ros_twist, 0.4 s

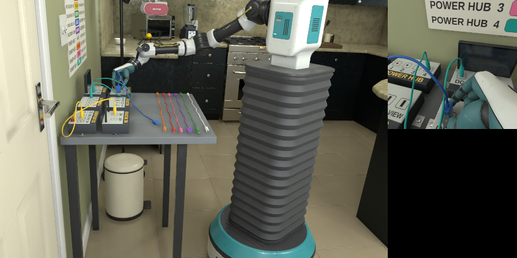R 495 -604 920, 38 46 -80, 82 -58 6, 5, tips 17 35 123, 15 64 125, 7 46 63, -10 43 55, -22 42 50. Base. Camera 1391 872 1338, -65 -68 -34, -73 68 6

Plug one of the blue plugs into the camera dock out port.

twist: {linear: {x: 0.009, y: -0.005, z: 0.023}, angular: {x: 0.00, y: 0.00, z: 0.00}}
gripper: {position: 0.000}
thumb: {thumb_x: 0.000, thumb_y: 0.000, thumb_z: 0.000}
index: {index_x: 0.000, index_y: 0.000, index_z: 0.000}
middle: {middle_x: 0.000, middle_y: 0.000, middle_z: 0.000}
ring: {ring_x: 0.000, ring_y: 0.000, ring_z: 0.000}
little: {little_x: 0.000, little_y: 0.000, little_z: 0.000}
cmd_vel: {linear: {x: 0.000, y: 0.000}, angular: {z: 0.000}}
